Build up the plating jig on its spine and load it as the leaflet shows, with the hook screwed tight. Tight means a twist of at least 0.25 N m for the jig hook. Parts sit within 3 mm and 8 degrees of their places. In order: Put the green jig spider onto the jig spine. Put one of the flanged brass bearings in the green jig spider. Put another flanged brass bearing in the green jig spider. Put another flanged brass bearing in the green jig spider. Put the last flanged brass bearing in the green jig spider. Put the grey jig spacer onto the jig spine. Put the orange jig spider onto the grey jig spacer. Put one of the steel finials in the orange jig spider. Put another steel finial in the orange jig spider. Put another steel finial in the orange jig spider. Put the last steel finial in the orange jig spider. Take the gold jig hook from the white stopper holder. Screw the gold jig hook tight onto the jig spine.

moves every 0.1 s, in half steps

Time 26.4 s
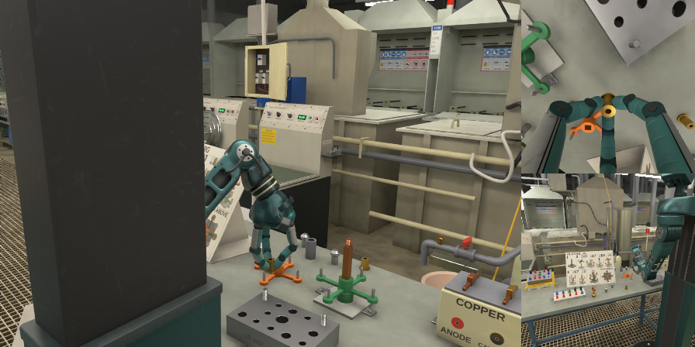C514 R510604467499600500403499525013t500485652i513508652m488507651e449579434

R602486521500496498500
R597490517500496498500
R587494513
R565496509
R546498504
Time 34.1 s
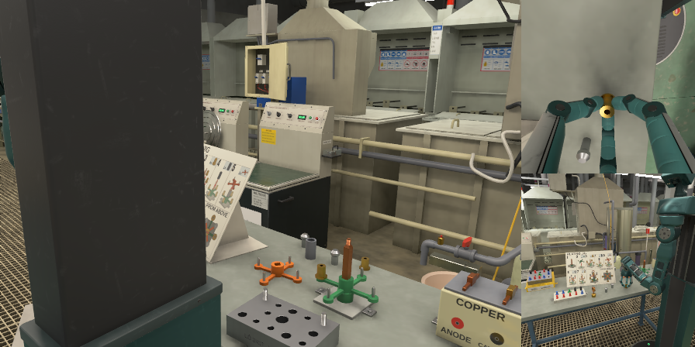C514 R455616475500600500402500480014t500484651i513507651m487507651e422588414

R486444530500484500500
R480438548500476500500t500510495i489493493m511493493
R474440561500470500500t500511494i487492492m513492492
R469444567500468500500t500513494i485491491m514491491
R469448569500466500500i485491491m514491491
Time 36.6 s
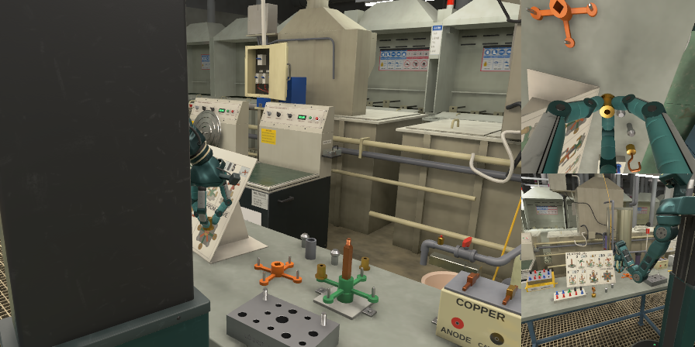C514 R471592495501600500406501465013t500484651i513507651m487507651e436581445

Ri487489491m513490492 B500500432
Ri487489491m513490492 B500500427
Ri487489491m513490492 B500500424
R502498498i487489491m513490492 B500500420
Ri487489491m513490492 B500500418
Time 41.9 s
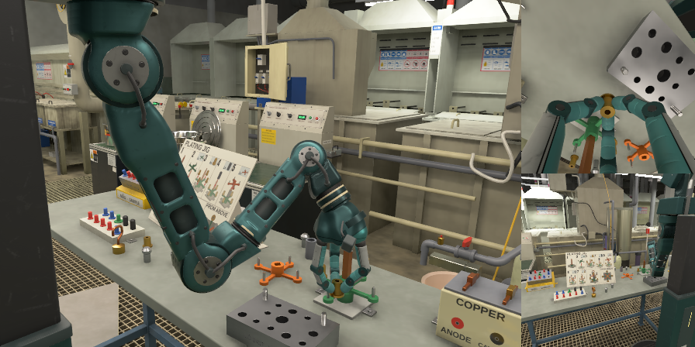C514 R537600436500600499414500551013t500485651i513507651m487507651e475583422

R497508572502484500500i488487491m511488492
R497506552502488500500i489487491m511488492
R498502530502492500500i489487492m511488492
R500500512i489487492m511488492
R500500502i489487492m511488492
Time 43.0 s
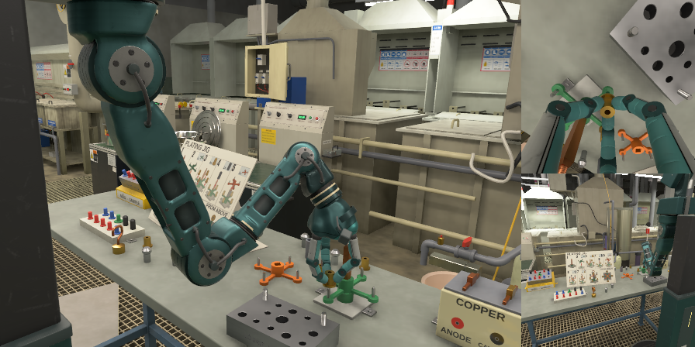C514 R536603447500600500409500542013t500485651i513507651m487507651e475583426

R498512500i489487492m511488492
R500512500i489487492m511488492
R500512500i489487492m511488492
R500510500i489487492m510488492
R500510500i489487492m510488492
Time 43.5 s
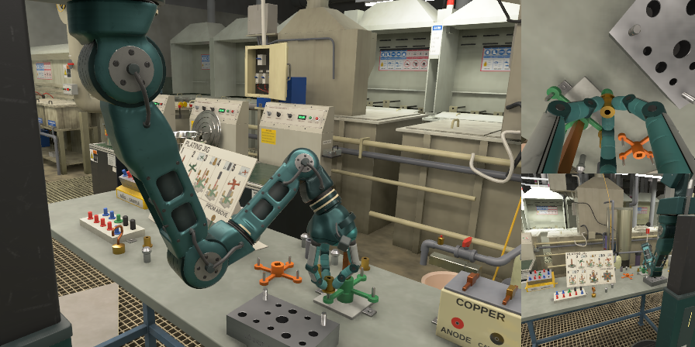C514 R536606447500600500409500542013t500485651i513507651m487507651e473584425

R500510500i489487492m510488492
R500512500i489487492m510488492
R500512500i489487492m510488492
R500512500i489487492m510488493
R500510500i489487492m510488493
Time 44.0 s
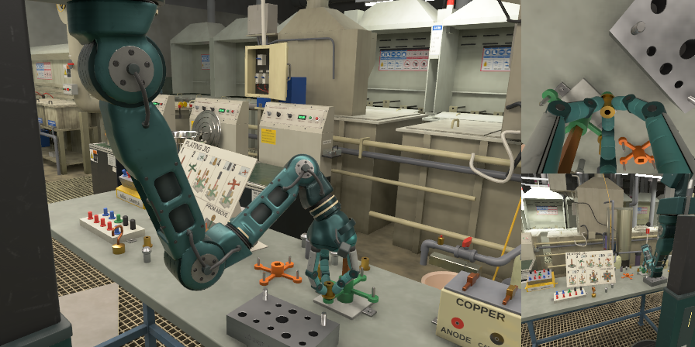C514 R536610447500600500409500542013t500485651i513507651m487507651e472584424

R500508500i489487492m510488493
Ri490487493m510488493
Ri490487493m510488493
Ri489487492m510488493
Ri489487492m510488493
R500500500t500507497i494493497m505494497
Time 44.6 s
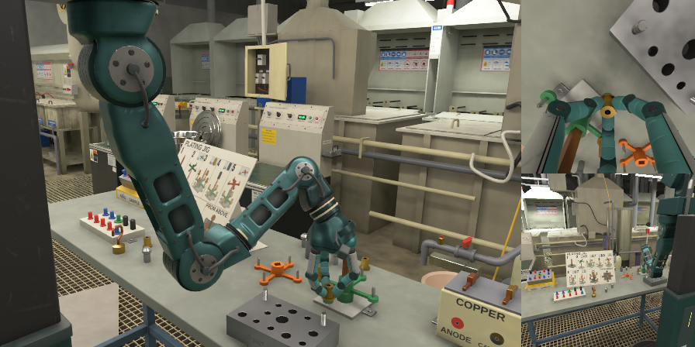C514 R536610447500600500409500542014t500485651i513507651m487507651e472584424

Rt500501500i500500501m501500500
Rt500499500i501500500m499500500
Rt500499499i501501499m499501499
Rt500498499i501501499m498501499
Rt500498500i502501500m498501500
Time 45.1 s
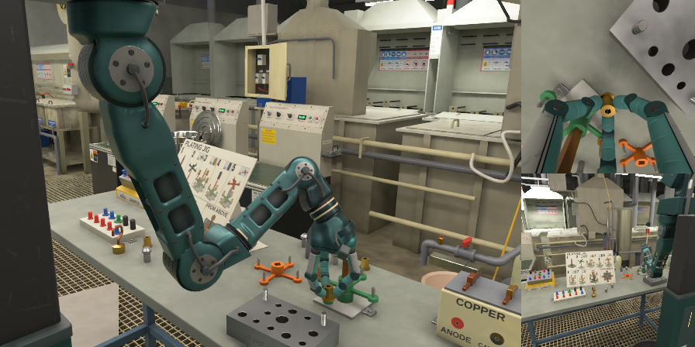C514 R536610447500600500409500542019t500482651i515509652m485509651e472584424

Rt500493501i506504500m494503501
Rm494503501
Ri505503500m495503501
Rt500498501i503502501
R500492500
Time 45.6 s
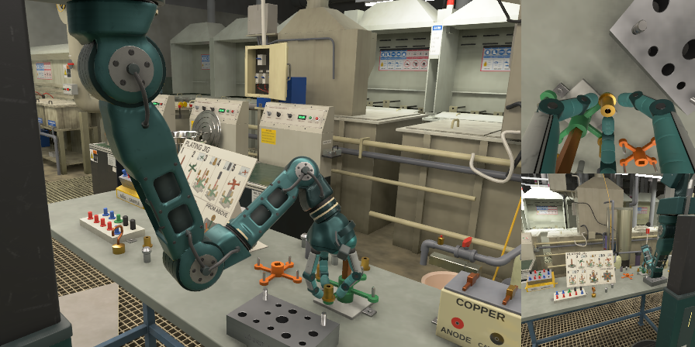C514 R536610447500600500409500542033t500475652i522512652m479512652e472584424

R500476500
R502456500500496500500
R508438503500488500500
R513430508500478500500
R519428511500470500500
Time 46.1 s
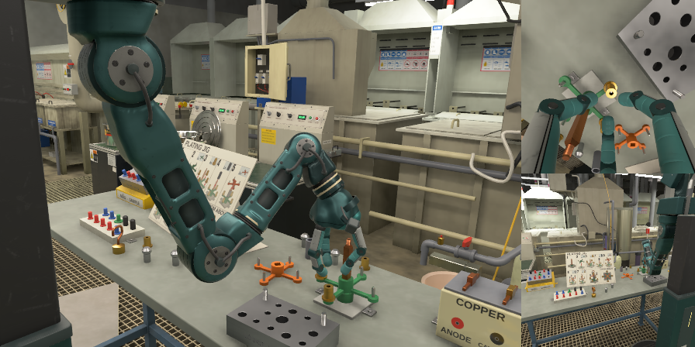C514 R538596449500600500405500532034t500474652i522513653m478512652e477582427

R522434515500466500500
R526440520500464500500
R532444532500464500500
R540450548500466500500
R546464567500470500500
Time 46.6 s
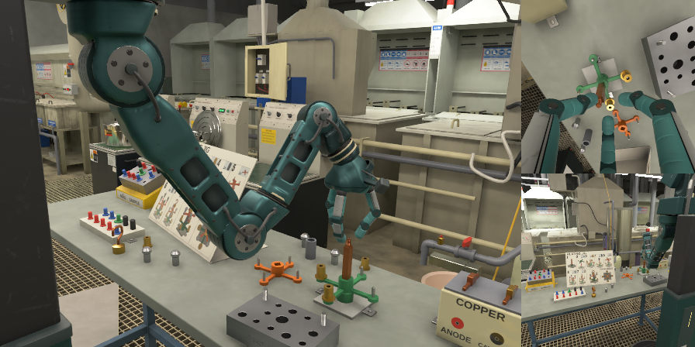C514 R547581457500600500400500501034t500474652i522513653m478512652e490574434

R550484581500474500500
R551510587500480500500
R547534587502484500500
R540554582502486498500
R536564577502488498500
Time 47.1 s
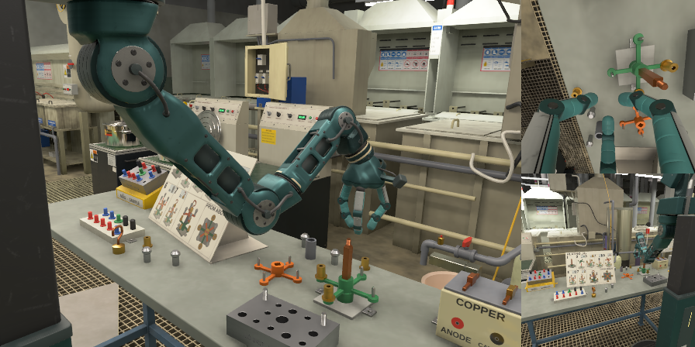C514 R559588479499600499401499484034t500474652i522513653m478512652e497566443

R535570573502490498500
R535572573502492498500
R531572569502492498500
R528568560503492496500
R522556549503494496500
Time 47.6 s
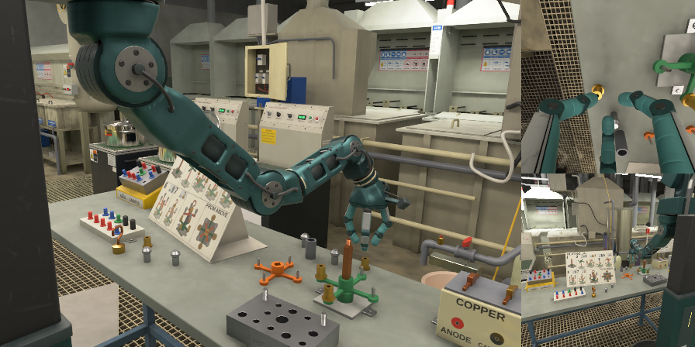C514 R567606497499600499403499476034t500474652i522513653m478512652e499559451

R515540536502496498500
R511524522
R505512509
hold
hold
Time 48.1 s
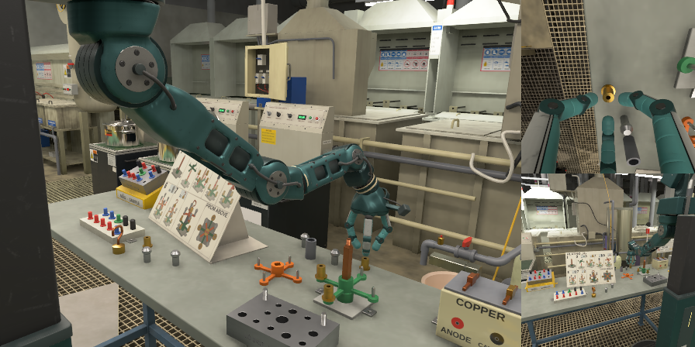C514 R569610501500600500403500474034t500474652i522513653m478512652e501555454

hold
R500514500
R500528500500500498500
R500536500
R498536500t500503500i497499500m502499500
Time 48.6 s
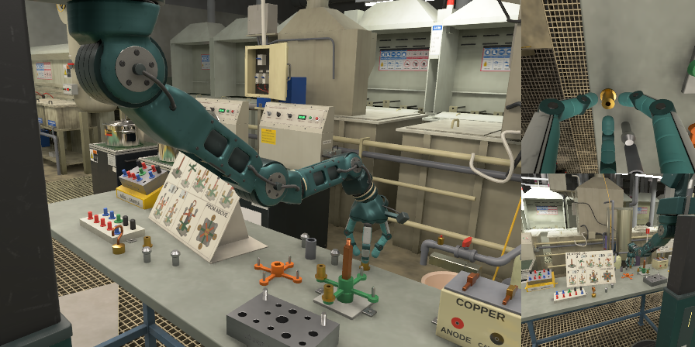C514 R569616501500600500403500474034t500475652i522513653m478512652e501555453

R500528500t500508500i493496500m507496500
R500522500t500512500i489494500m510494500
R500512500t500504500i497498500m503499500
Rt500505498i493496497m506496497
Rt500510495i487492492m512493493
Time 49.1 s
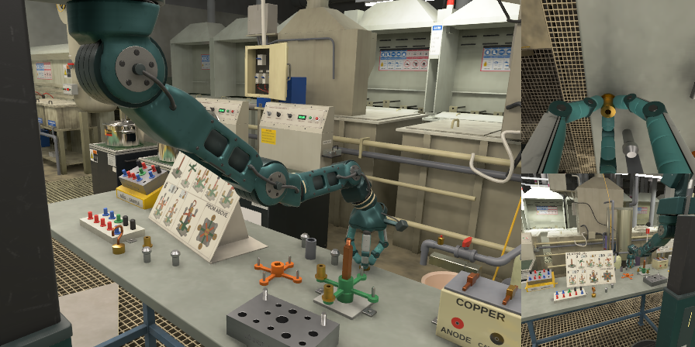C514 R569620501501600500403501474016t500484652i514508652m486508652e501555453

Rt500515492i481489488m518489489
R500496500t500514493i483490489m517490490
R500482500i483490490
R501466494500502502500m516491491
R502452472498508502500
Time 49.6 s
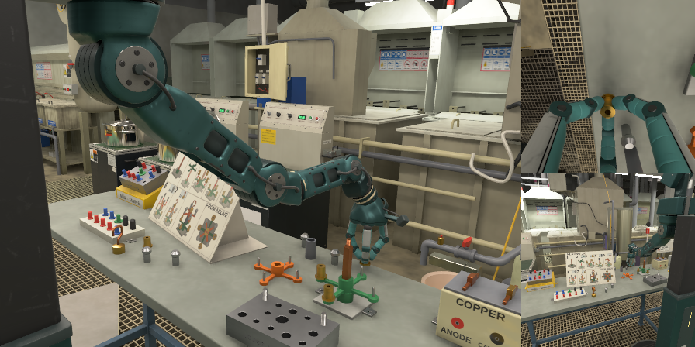C514 R569615500500600500403500475013t500485652i513508651m487507651e501556453

R501446446498516500500
R498450421500524500500
R497456403500528502500
R494464394500530502500
R490472392500532502500
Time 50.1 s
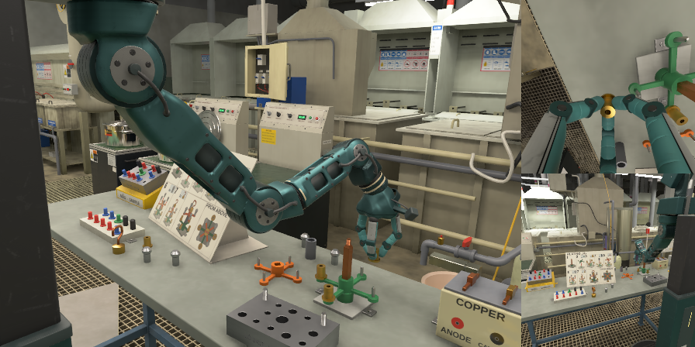C514 R568604477500600501400500498013t500485652i513508651m487507651e498565443

R482482391498534502500
R474490392498534502500
R471496401498530500500
R473498416498526500500
R478500437498520502500
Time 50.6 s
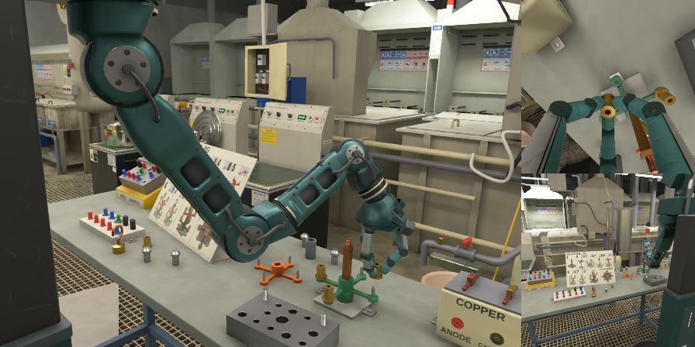C514 R561601452501600500403501525013t500485652i513508651m487507651e492574431

R484502455500514502500
R491502479500508502500
R497500494
hold
hold
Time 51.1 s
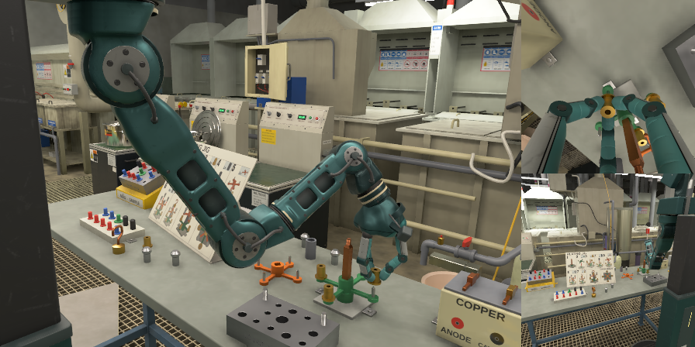C514 R560602448500600500404500529013t500485652i513508651m487507651e490575429

R500502500498500500500i484490491m515490491
R500506500
R500510500i484490491m515490491
R500512500i484489490m515490491
R498512500i484489490m515490491
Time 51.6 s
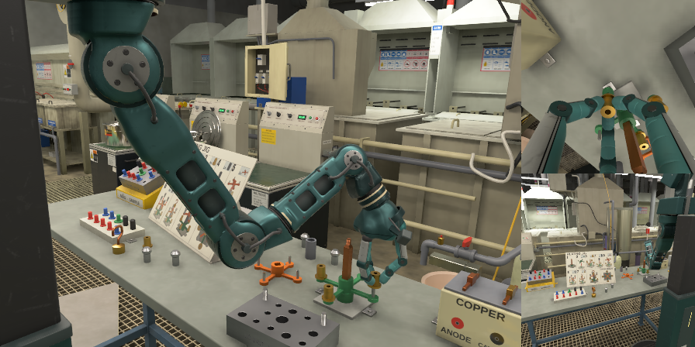C514 R560604448500600499404500529013t500485652i513508652m487507651e490576429

R498512500i484489490m515490491
R500512500i484489490m515490491
R500510500i484489490m515490491
R500510500t500514493i484489490m515490491
R500512500i484489490m515490491
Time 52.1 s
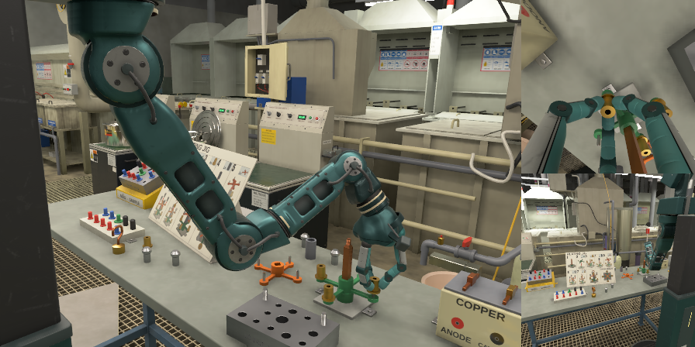C514 R560607448500600499404500529013t500485652i513508652m487507651e489576428

R500512500i484489490m515490491
R500510500i484489490m515489491
R500510500i484489490m515489491
R500512500i484489490m515489491
R500510500i484489490m515489491
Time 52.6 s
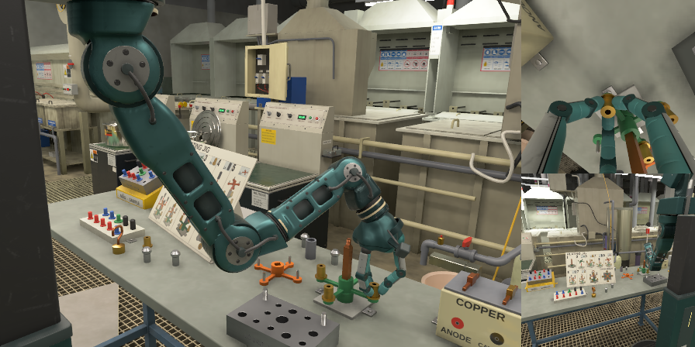C514 R560610448500600499404500529013t500485652i513508652m487507651e488577428

Ri484489490m515489491
Ri485489490m515489491
Ri485489490m515489491
Ri485489490m515489490
Rt500508496i491494495m508494495
Rt500501500i499499500m501499500
Rt500499500i501500500m499500500
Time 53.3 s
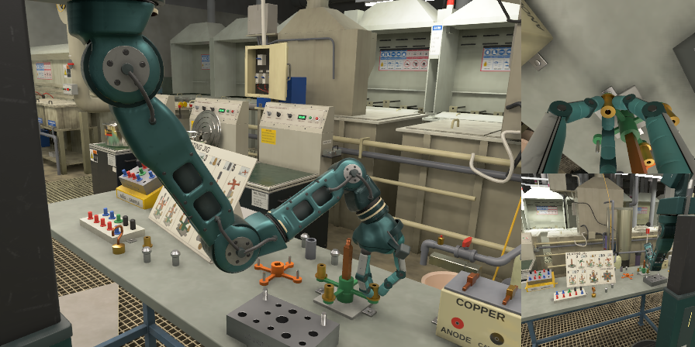C514 R560610448500600499404500529015t500484652i514508652m486508652e488577428

Rt500499500i501501500m499501500
Rt500498499i501501499m499501499
Rt500498499i502501499m498501499
Rt500492500i507504500m494504500
Rt500493501
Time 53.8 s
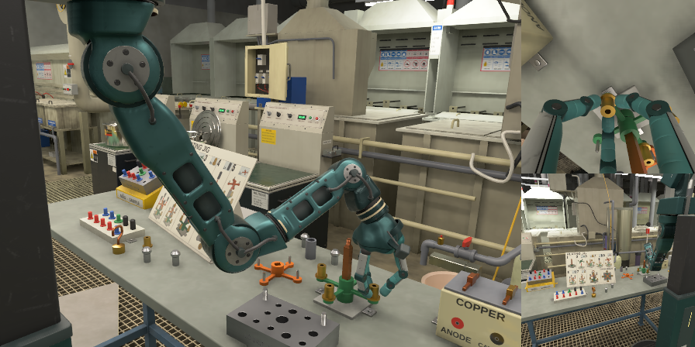C514 R560610448500600499404500529027t500478652i519511652m482510651e488577428

Rm495503501
hold
R500492500t500499500
R500478500
R499456504
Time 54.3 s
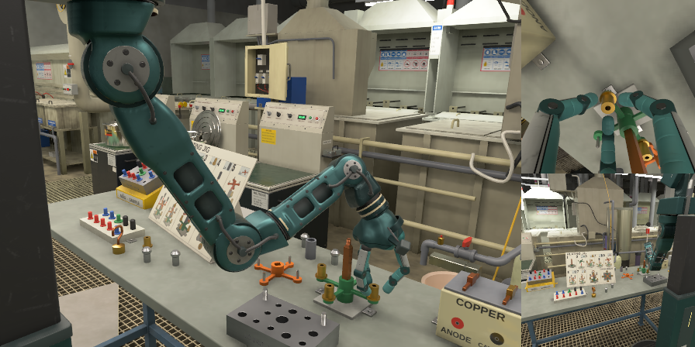C514 R560607448500600499404500529034t500474652i522513652m479512652e488577428

R500434514502498500500
R497418526500496500500
R485410534500494500500
R470412541500488500500
R452426546500482500500
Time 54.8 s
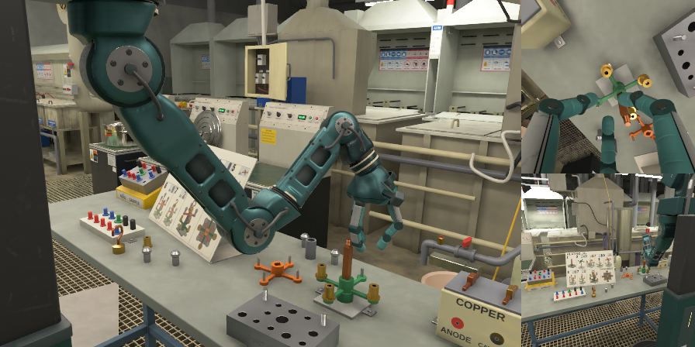C514 R556586456501600500403501523034t500474652i522513652m479512652e494571434

R436450554500476502500
R423482561500472502500
R417506564500468502500
R413522563500468502500
R412526559500470500500
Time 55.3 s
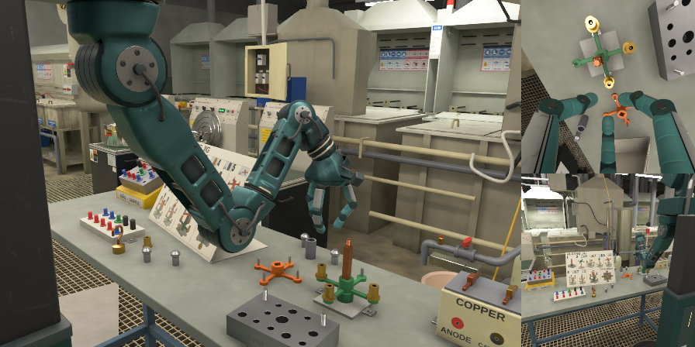C514 R535584472501600500400501496034t500474652i522513652m478512652e485574441

R408526553500472500500
R407526548500474502500
R403526546502478502500
R404524542502480502500
R402524540500482502500
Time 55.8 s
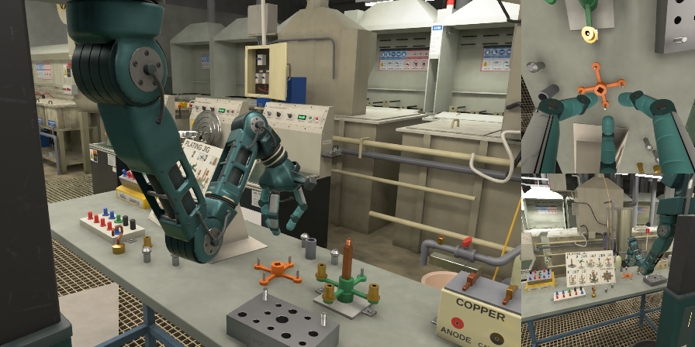C514 R510591484501600500403501475034t500474652i522513652m478512652e469580441

R400524537500482502500
R400524537500484500500
R401524535500488500500
R401524535500490502500
R402524540502490502500
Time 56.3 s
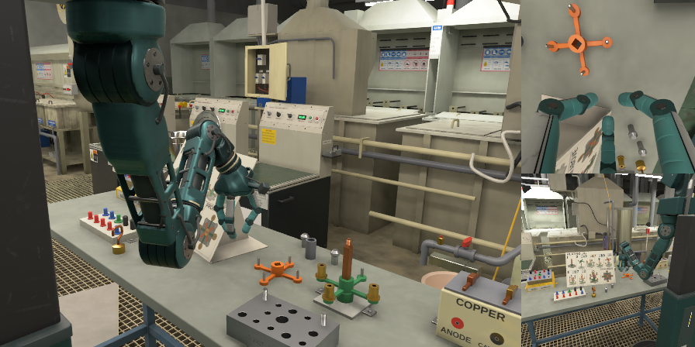C514 R483597494501600500407501463034t500474652i522513652m478512652e457583439

R401524544502490502500
R403522546500492502500
R407518550500494502500
R408514555500494500500
R408514556502496500500
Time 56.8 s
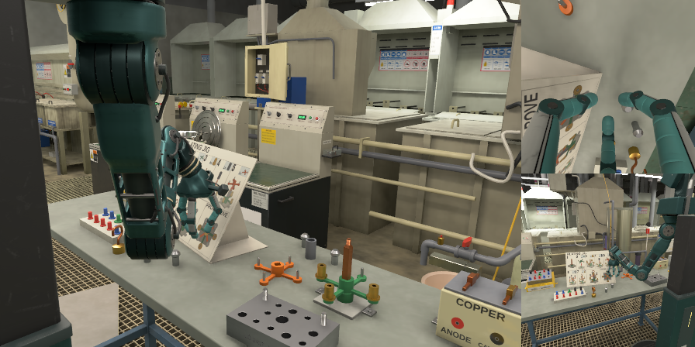C514 R458602507501600499410501457034t500474652i522513652m478512652e447581444

R408514558502496502500
R408514558
R410514559
R410516559500498500500
R414518555
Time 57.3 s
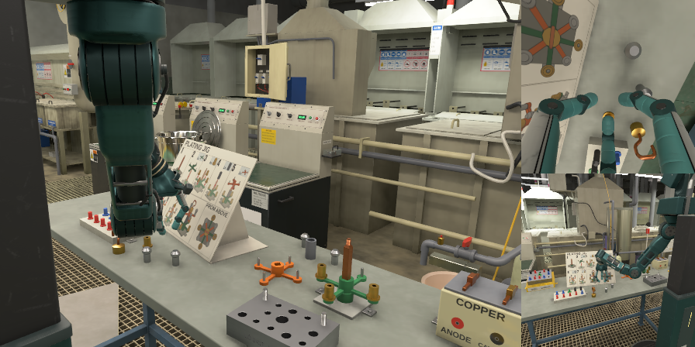C514 R434606522501600499410501455034t500474652i522513652m478512652e437574455

R421518550502498502500
R434518542502498502500
R451514532
R469508520
hold
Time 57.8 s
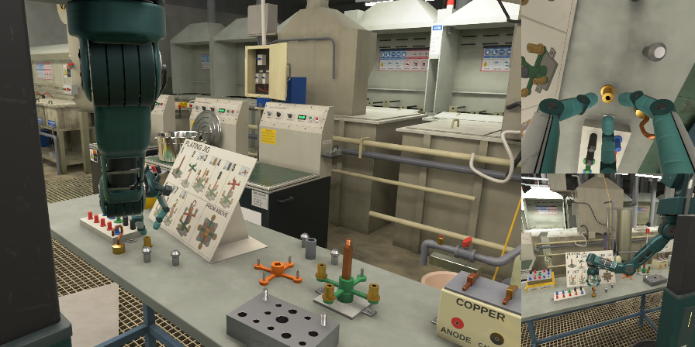C514 R420610531500600499411500455034t500474652i522513652m478512652e428566463

hold
hold
hold
R502514500
R502528500
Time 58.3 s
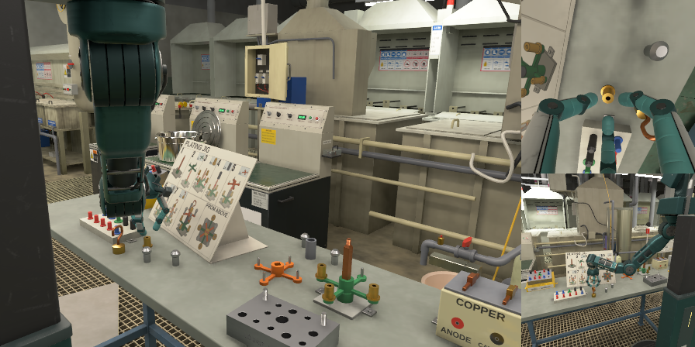C514 R420612531500600500411500455034t500474652i522513652m478512652e428566463

R502536498
R500536500502500500500t500502500i498499500m502499500
R500532500t500508500i493496500m506496500
R500522500t500511500i490494500m510494500
R500512500t500506500i495497500m505497500
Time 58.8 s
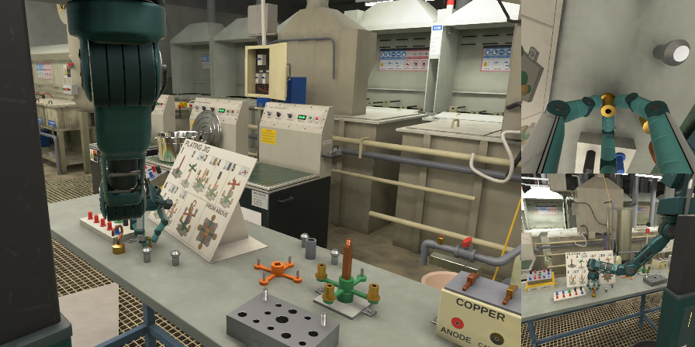C514 R420620531500600500411500455018t500483652i515509653m485509652e429568461

Rt500504498i494497497m506497497
Rt500509495i488493493m512493493
Rt500514493i482490489m518490489
R500496500
R500482498
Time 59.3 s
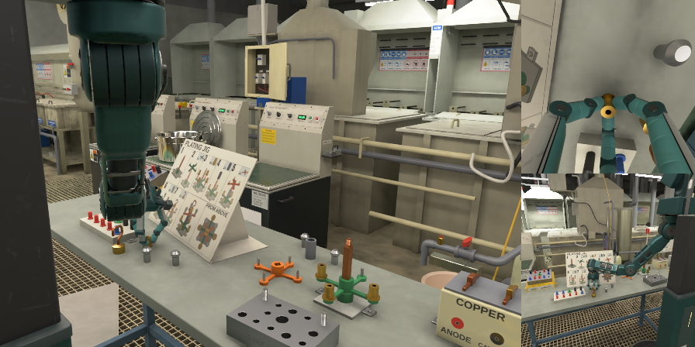C514 R420620531500600500411500455014t500485651i513508651m487507651e429568461

R504466497498500500500m516491491
R526454483
R551450466500502500500
R573454451
R584460444500502500500
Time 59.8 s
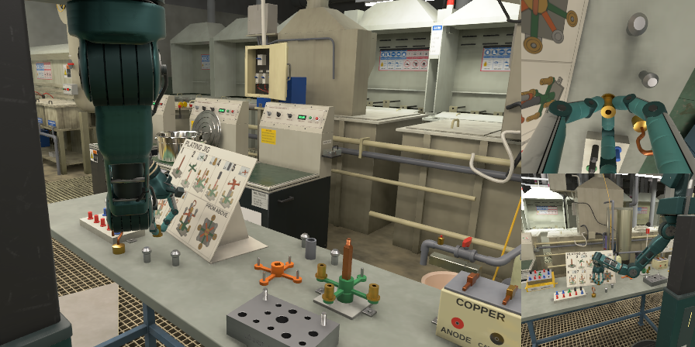C514 R432608523500600501410500456013t500485651i513508651m487507651e434572457

R588468441
R591476439498502500500
R593484440498504500500
R592488442
R594492442498502498500
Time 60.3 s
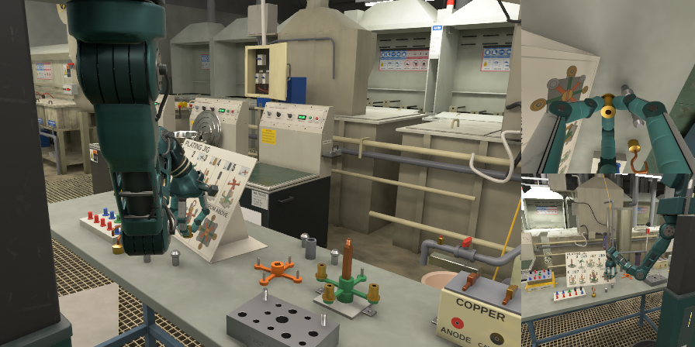C514 R456603508499600500409500458013t500485651i513508651m487507651e445580446

R596494442498502498500
R596496446
R597498450
R602500459500498500500
R607502468500496500500
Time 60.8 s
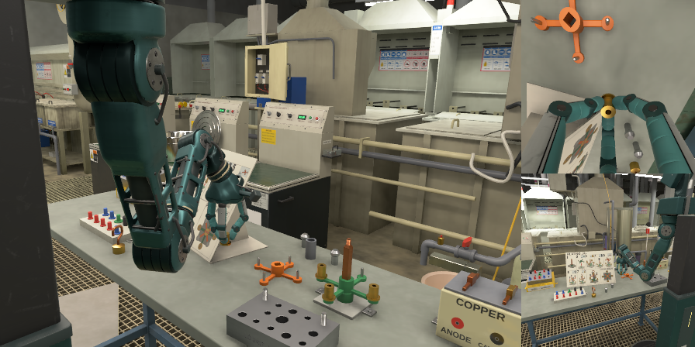C514 R482602495499600500410499457013t500485651i513508651m487507651e454584436

R608504476500492498500
R609506484500490498500
R610508488500490498500
R608512490500490498500
R598520493500490498500
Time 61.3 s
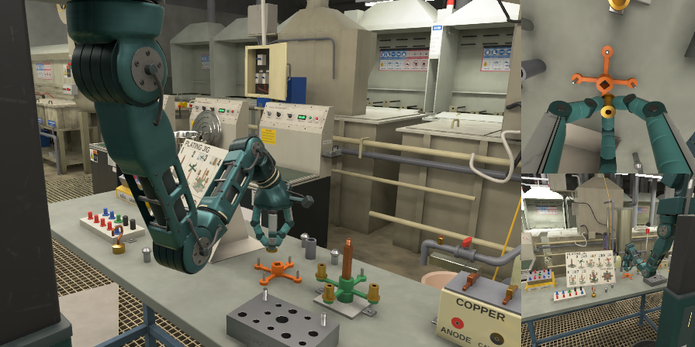C514 R511605491500600500414500450013t500485651i513508651m487507651e465583435

R584528493500490498500
R559530496500492498500
R536526499502494498500
R516516500
hold
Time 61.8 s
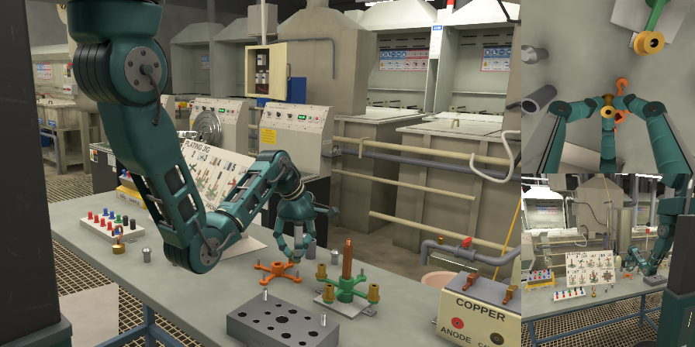C514 R523611490500600500417500445013t500485651i513508651m487507651e470582434

hold
hold
hold
R500490500e500490502
R500474500i484489490e500474502
R500458500i484489490e502460502
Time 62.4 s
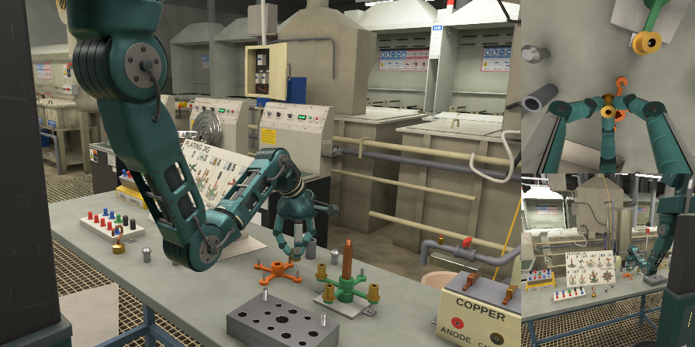C514 R523608490500600500416500445013t500485651i513508651m487507651e470580434

R498448500i484489490e503454504
R498448500i484489490e503454504
R500452500i484489490e502456502
R500458500i484489490e502456502
R500460500i484489490e500456500
